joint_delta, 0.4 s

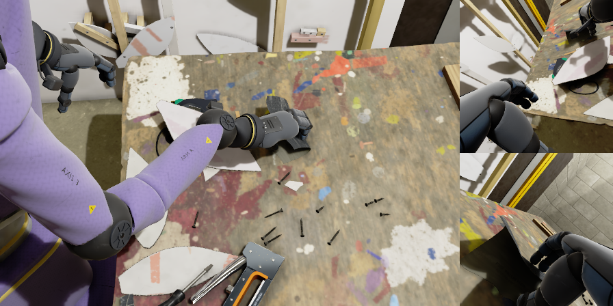R joints 17 15 -12 77 -40 -38 72, 572 -359 26, 31 -16 -94, 82 -46 35, 44, tips 16 10 106, 26 69 106, 7 69 106. L joints 28 0 -73 109 -17 -104 68, 342 -62 154, -13 0 -99, -99 0 13, 83, tips 17 11 104, 26 -92 107, 7 -92 107. Torso joints 163. Camera 57 -660 881, 41 36 -84, 65 -76 -1

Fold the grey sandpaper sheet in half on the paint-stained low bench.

R496490507487455516530491t501505500i500495500m500497500
